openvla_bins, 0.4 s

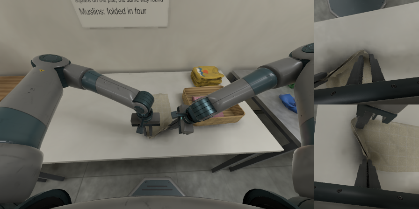R 78 128 610, -34 43 84, 2 -89 46, 2. L -51 163 604, 1 66 75, -100 2 0, 18. Base. Head 0 49. Camera 576, 0 -66 -75

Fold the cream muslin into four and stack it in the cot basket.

128 128 128 128 128 128 9 131 128 128 128 127 128 19 128 128 128 128 128
